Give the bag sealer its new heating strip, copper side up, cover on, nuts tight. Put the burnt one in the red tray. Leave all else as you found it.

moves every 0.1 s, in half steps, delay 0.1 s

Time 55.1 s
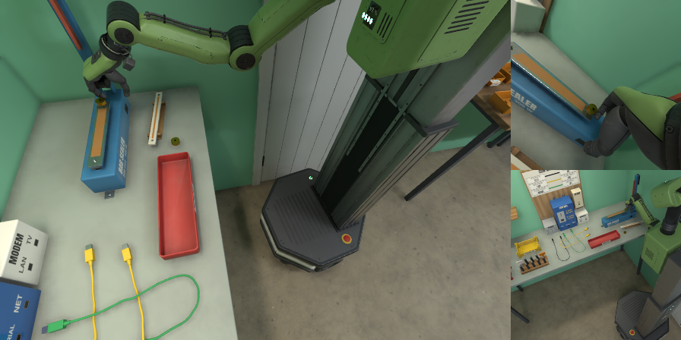C558 R401623389497599516402500480031t515514624i514577625m506544574r490540566e492597409

R486500478497500500500
R493500477496500498500i501499500
R500498479496500498500i500495500
R507500481496500501500i500494500
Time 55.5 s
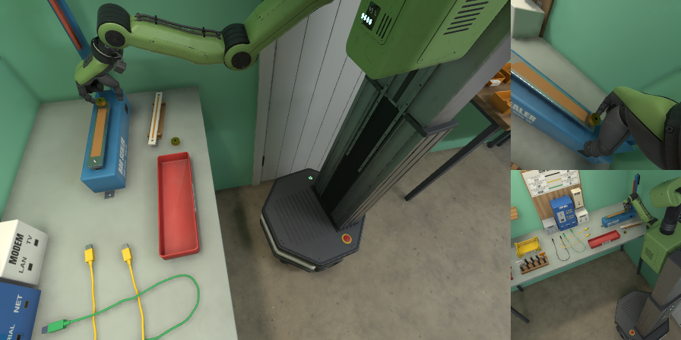C558 R398623384498599514402501479035t515514624i515585625m506544574r490540566e490595406

R511500482496500501500
R518500487i500495500
R523500493499500498500i501494500
R524500500
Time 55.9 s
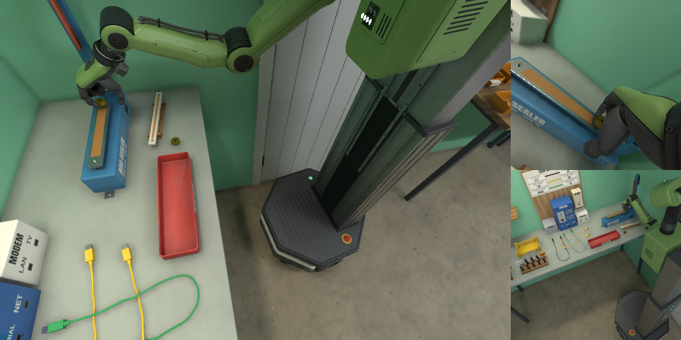C558 R401623381497599511402500479034t515514624i515583625m506544574r490540566e491596405

R522500507i500493500
R520500514503500500500
R513500521i499494499
R507500526506500500500
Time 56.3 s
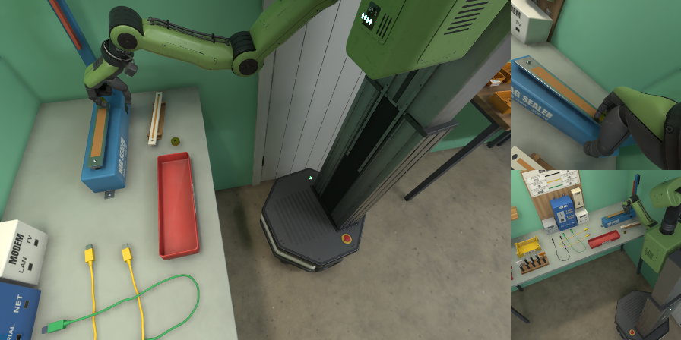C558 R405623382497599512402500479031t515514624i516577626m506544574r490540566e494599406

R500500527506500500500i499500500
R493500522i500503500
R486500518503500500500
R481500514503500500500i500506500
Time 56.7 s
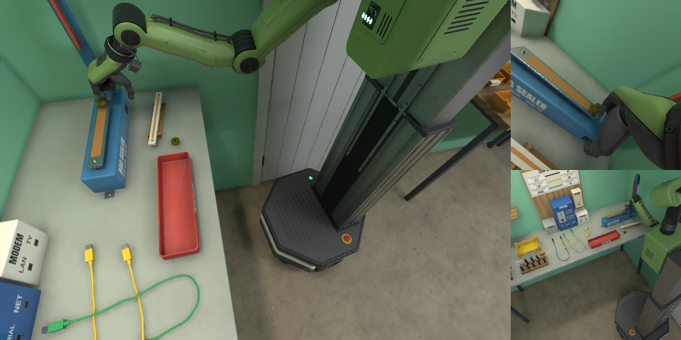C558 R405623387497599515402500479029t515514624i515574625m506544574r490540566e495600409

R478502508i499507501
R476502500i499509501
R472502493i500508501
R467500489
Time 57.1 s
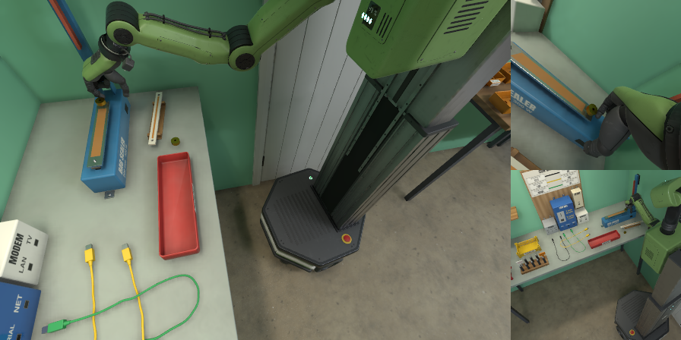C558 R401623389497599516402500480033t515514624i514580625m506544574r490540566e492597409

R470498484497500500500i501501500
R479498473494500500500i500498500
R488498474494500500500i500497500
R491498484i500497500
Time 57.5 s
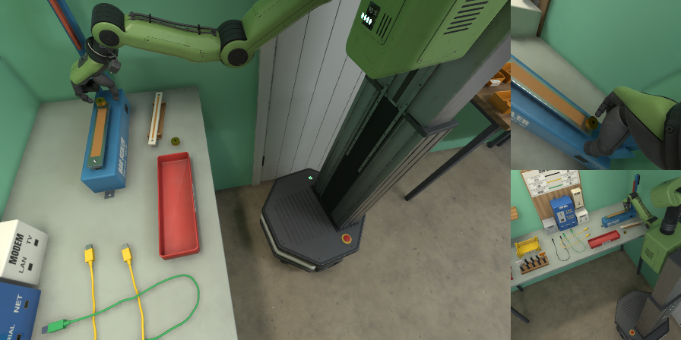C558 R395623384497599514402500479033t514514624i515582626m506544574r490540566e488592405

R492500494
hold
R500500500
hold
hold
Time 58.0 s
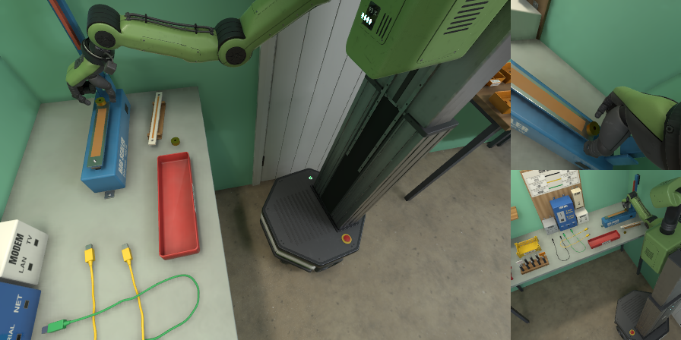C558 R394623383497599513402500479032t514514624i515579626m506544574r490540566e487591404

Rt501505500i500495500
hold
Ri500494500
Rt500504500i500494500
Ri500494500
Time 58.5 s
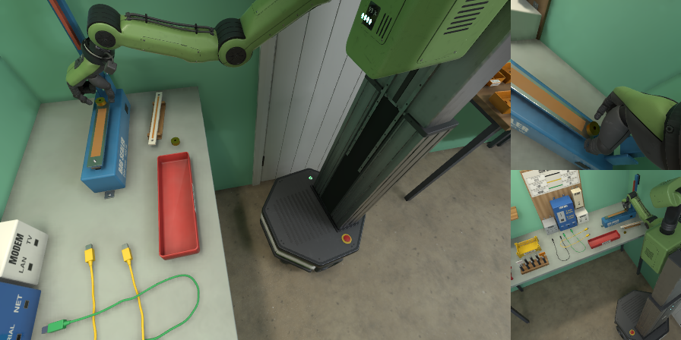C558 R394623383497599513402500479026t515518624i515575626m506544574r490540566e487591404

Rt500504500i500494500
Rt500504500i500494500
Rt500504500i500494500
Rt499504500i500494500
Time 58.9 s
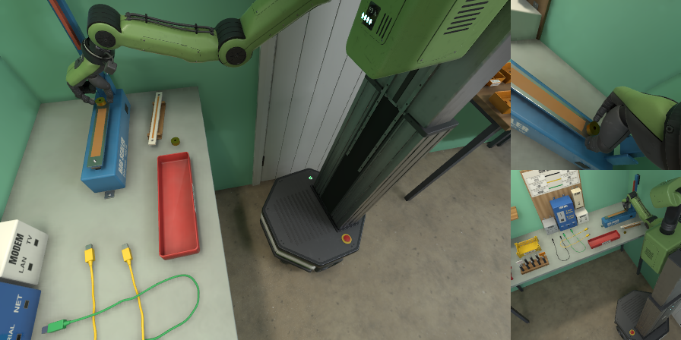C558 R394623383497599513402500479018t515523624i515567626m506544574r490540566e487591404

Rt500504500i501493500
Rt500504500i500498499
Rt500502500
Rt500505499i501491498m500500499
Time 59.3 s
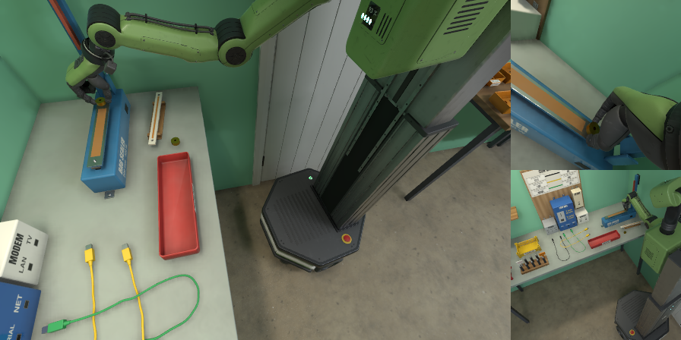C558 R394623383497599513402500479012t515526624i515563626m506544574r490540566e487591404

Rt501510497i502485496m500500497r500500497
Rt501514496i503482494
Ri503483494m500500497r500500497
Rm500500497r500500497
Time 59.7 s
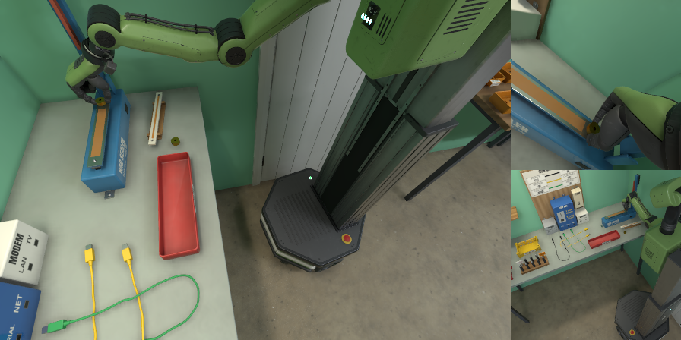C558 R394623383497599513402500479010t515527624i515562626m506544572r490540563e487591404

Rm500500497
Rm500500497r500500497
hold
Rt502514497i502484495m500500497r500501497
R503494500
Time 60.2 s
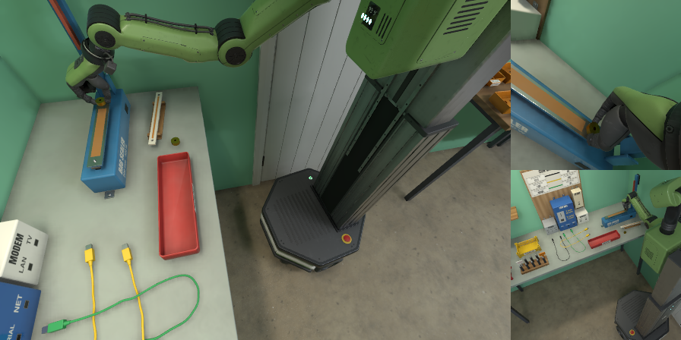C558 R394623383497599513402500479010t514528624i516561626m507544568r490540559e487591404

R503484497500500500500m500500497r500501498
R510480494
R522480489497500500500t502512497i502486496m500501497r500501499
R532490494497502500500t502508498i501491498
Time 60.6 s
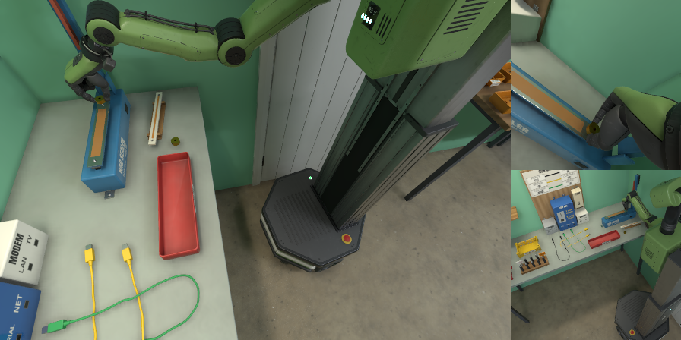C558 R395620382497599512402500479010t514527625i515561626m507544565r490542557e487591404

R539496508499504498500t502506498i501493498m500500499
R550500523499508498500m500499501r500500501
R563502532500510500500t501507498m500499502
R579504535500510500500t500509498i501492498
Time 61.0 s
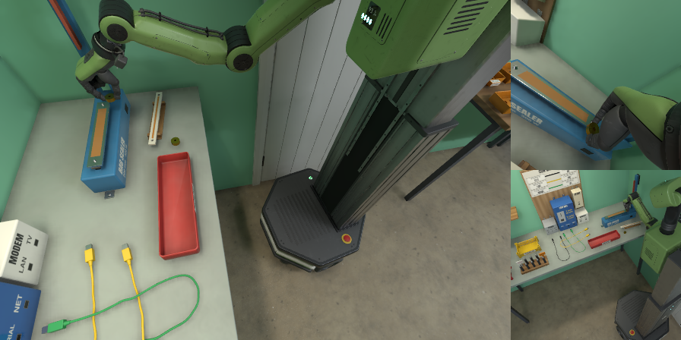C558 R403619384498599511402500482012t516526624i515561626m507545563r490542556e492597407

R588504534502510499500t500510498i501491497
R591512534502510499500t501511498i502489497m500501499r500500499
R587528535502508499500t502512497i502488496r500501499
R576548535502506499500t502514497i502487496
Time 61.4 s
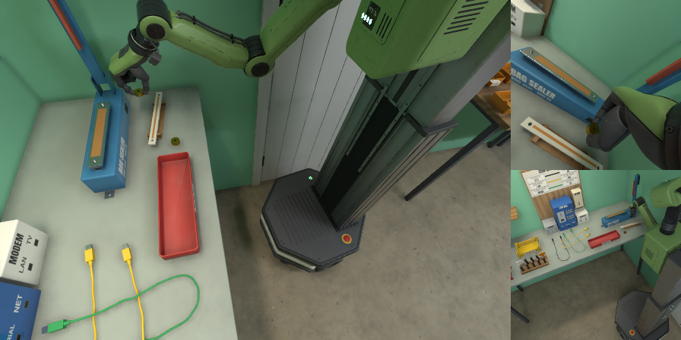C558 R421621391498599512401500490011t515526624i515561626m507544564r490542557e504608416

R562566531502504499500t502515496i502485495
R549570529t502513497i502487496m500500499
R538566525t501508498i501492497
R530556519t501507498i501493498m500500501
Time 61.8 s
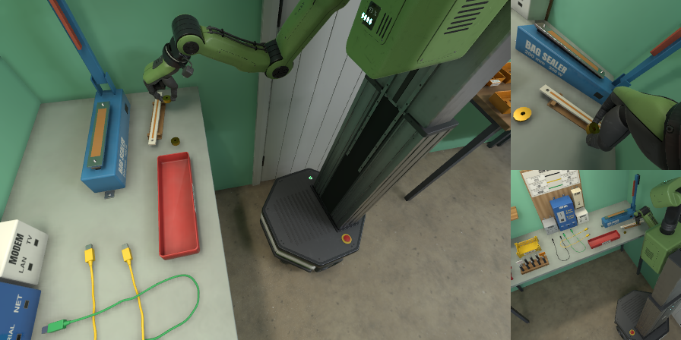C558 R435633398499599513400500493011t515527624i515561626m507545563r490543556e520615426

R523546514500500500500r500499501
R516536510
R508528506t501507499m500499501
R503518503
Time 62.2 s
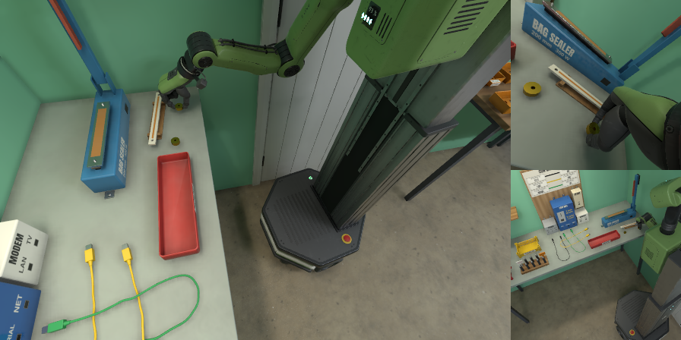C558 R441644402499599513400500493012t515526624i515561626m507545564r490542557e528617431

hold
hold
R500500497500500500500
hold
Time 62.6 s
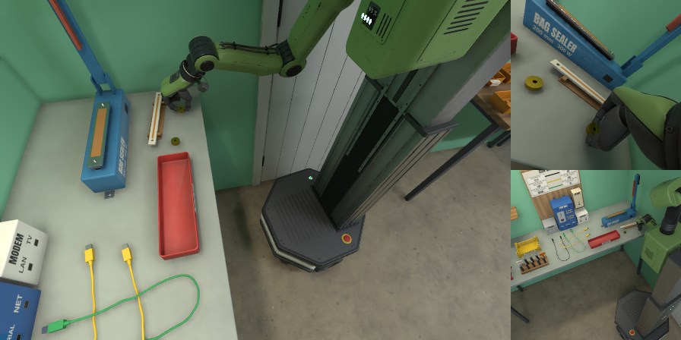C558 R441646402499599513400500493011t515526624i515561626m507544565r490542557e529617431

Rt500504499i500496499
Rt500500499i500499500
Rt500498500i500501500
Rt500497500i500503500
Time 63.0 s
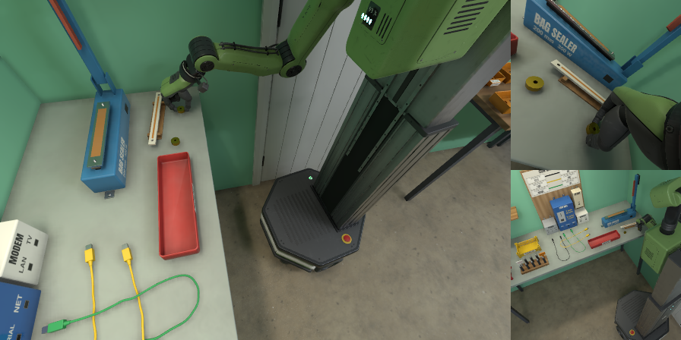C558 R441646402499599513400500493012t515525624i515562626m507544565r490542557e529617431

Rt500496500i499504499
Rt500493500i499511499m500500502r500499502
Ri500511500r500499505
Rt500498500i500508500m499499507r500498506
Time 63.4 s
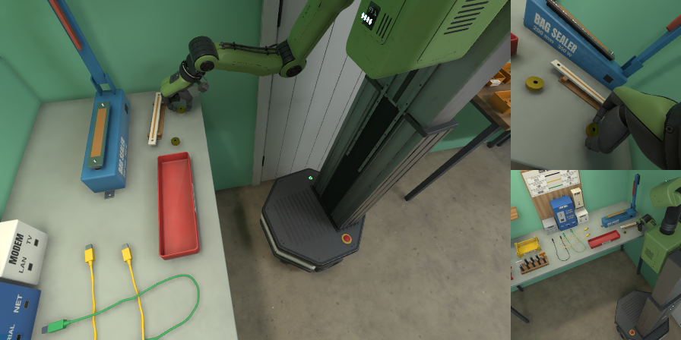C558 R441646402499599513400500493020t515521624i515567625m507544565r490542558e529617431

Rt500501500m499500506r500499505
Rm500500506r500499504
R500494500
R500482500i500499500m500500502
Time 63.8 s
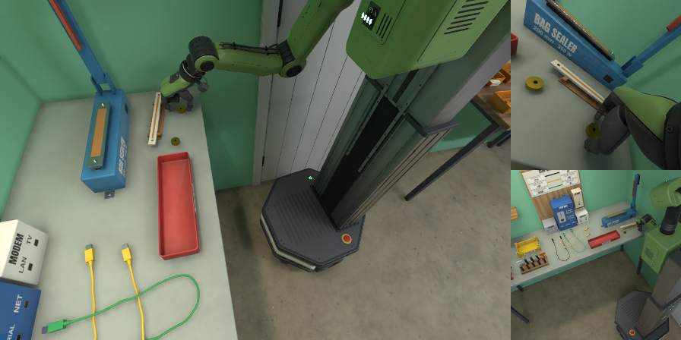C558 R441646402499599513400500493025t515519624i515575625m506543572r490540564e529617431

R499468498501500502500
R496454498503500500500
R494440500503502500500
R496426498504502502500
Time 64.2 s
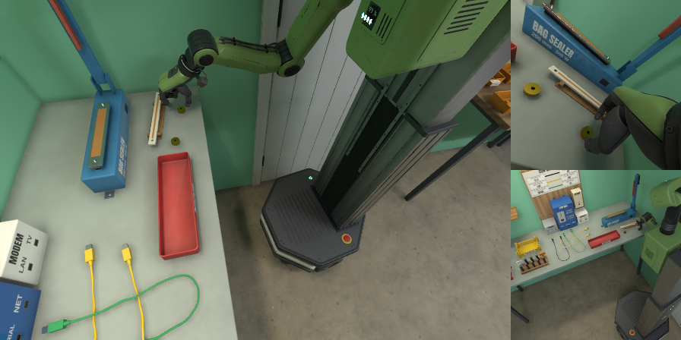C558 R441640402499599514400500493025t515519624i515574625m506543574r490540565e526616431

R499424498
R503430500503502500500
R504442502503502500500
R504456502
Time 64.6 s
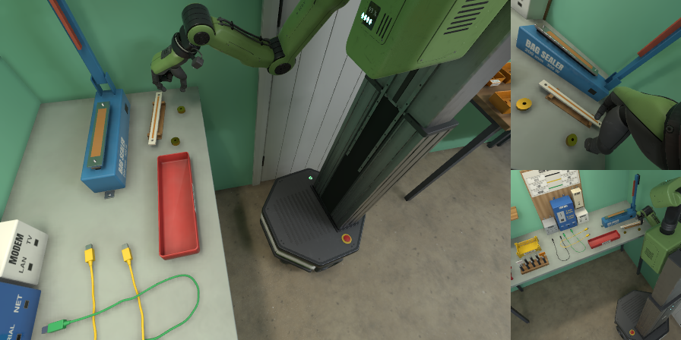C558 R440624402498599516400499495024t515519624i515574625m506543574r490540565e519614429

R503472500
hold
R500498500
hold
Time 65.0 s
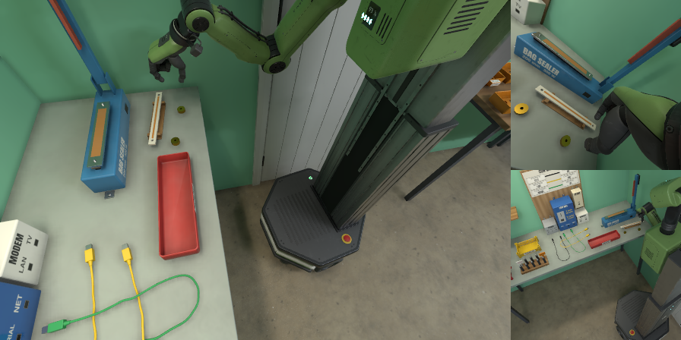C558 R441617402498599517400498495024t515519624i515574625m506543574r490540565e516613429

R501500502500500500500
Rt500499500i500502500m500500501
R500500500t500493502i501509502m499501512
Rt500481501i502518501m499510532
Rt500474500i505523500m498538547
Rt500476497i505520498m500559537
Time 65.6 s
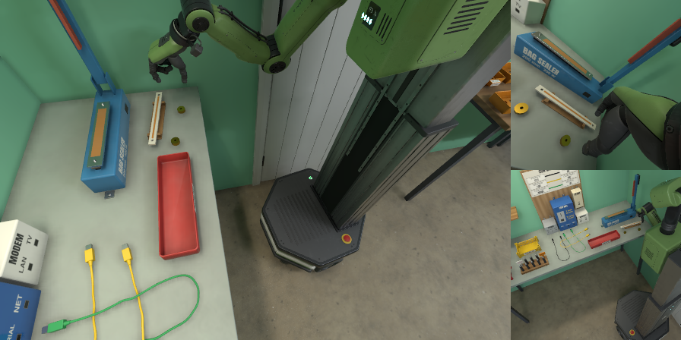C558 R441618402498598517400499495046t515507626i516589627m505547598r490540565e516613429

Ri503513497m501546517
Ri504506498m502529502
hold
hold
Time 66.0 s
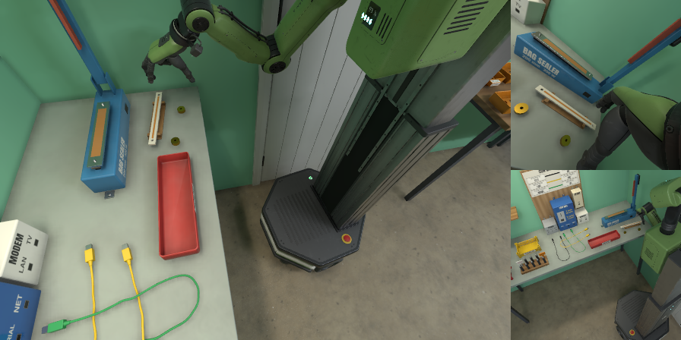C558 R441618402498598517400499495096t515488623i522605624m506603625r490540565e516613429

hold
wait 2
R490502495t500508501i500494501m500497500
R478502487497500500500t500517501i500484501m500488500
R465504478496498498500t500516501i500485501m500488500
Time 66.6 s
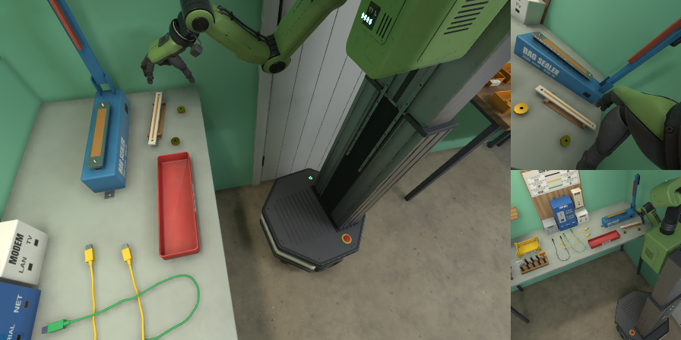C558 R440618402498599517400499495096t515489623i523604624m507606625r490540565e516612428

R452506470493498498500t500513500i500487500m500488500
R439506461493496498500t500514500i500487500m500488500
R430502450492494499500t500507500i500488500m500488500
R425500438489494499500t500507500i500495500m500488500
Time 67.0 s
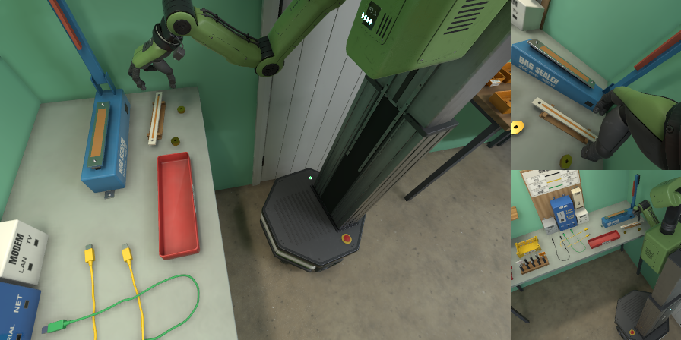C558 R430619395499599513400500493063t515509624i523585625m507590625r490540565e509610421

R425500430489492499500t500504500i500496500m500495500
R428500424489490499500m500495500
R434498419492488499500t500499500i500499500m500499500
R444496421492488499500t500505500i500497500m500496500r500500499
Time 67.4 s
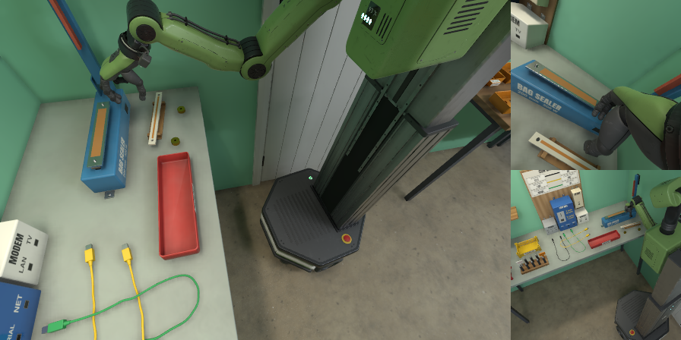C558 R414619381500600505401501488047t515516624i523577625m507579625r490540565e499603407

R454496426493490501500t500502500i500499500m500499500r500500501
R462502435493490501500t500508499i500496499m500496499r500501499
R470512444494492502500t500499500i500501500m499500500r500500501
R477526462496494501500m500501500
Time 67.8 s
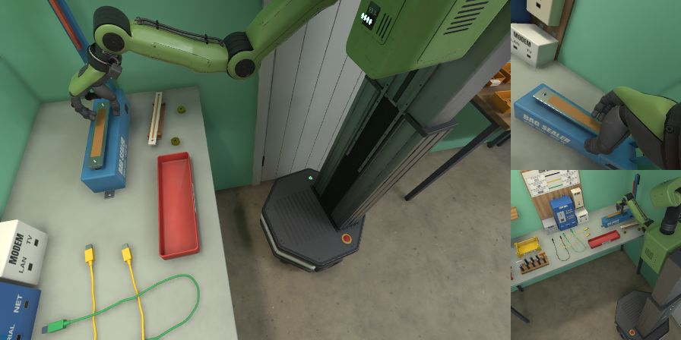C558 R404619364501600500402501479041t515519624i523575625m506576625r490540566e491594396

R485536476m500501501
R492534491
R497526497
R500514500
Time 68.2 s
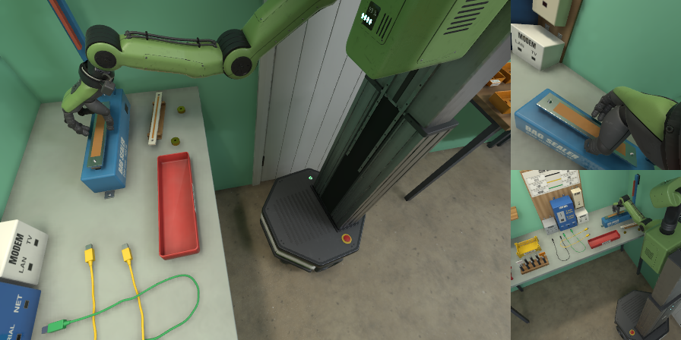C558 R400625359501600498403500476043t515518624i523576625m506576626r490540566e490591393

hold
hold
Rt500504500i500496500m500495499
Rt500505500i500495500m500494499
Rt500505500m500494500
